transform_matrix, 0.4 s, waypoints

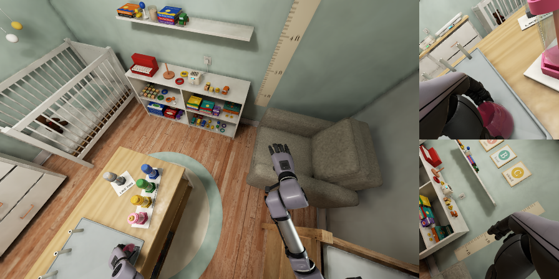R 408 -369 1163, 42 -38 -82, 89 2 45, 96, tips 15 -12 123, 26 105 124, 5 106 125, -16 106 122, -40 102 103. L 151 467 816, 0 0 -100, -49 -87 0, 50, tips 15 -14 124, 23 -80 125, 5 -79 125, -11 -40 66, -27 -38 59. Base. Camera 224 -13 1800, 48 -9 -87, -19 -98 0
right matrix: 0.157 0.893 0.422 0.408 0.924 0.018 -0.383 -0.369 -0.350 0.450 -0.822 1.163; gripper: 0.096; thumb: 0.015 -0.012 0.123; index: 0.026 0.105 0.124; middle: 0.005 0.106 0.125; ring: -0.016 0.106 0.122; little: -0.040 0.102 0.103
left matrix: 0.870 -0.492 -0.003 0.151 -0.492 -0.870 0.000 0.467 -0.003 0.001 -1.000 0.816; gripper: 0.050; thumb: 0.015 -0.014 0.124; index: 0.023 -0.080 0.125; middle: 0.005 -0.079 0.125; ring: -0.011 -0.040 0.066; little: -0.027 -0.038 0.059
base: 0.000 0.000 0.000

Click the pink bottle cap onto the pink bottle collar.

right matrix: 0.157 0.893 0.422 0.408 0.924 0.018 -0.382 -0.369 -0.349 0.450 -0.822 1.163
left matrix: 0.870 -0.492 0.003 0.150 -0.492 -0.870 0.000 0.468 0.002 -0.001 -1.000 0.815; gripper: 0.037; thumb: 0.015 -0.028 0.123; index: 0.023 -0.073 0.125; middle: 0.005 -0.073 0.124; ring: -0.012 -0.040 0.065
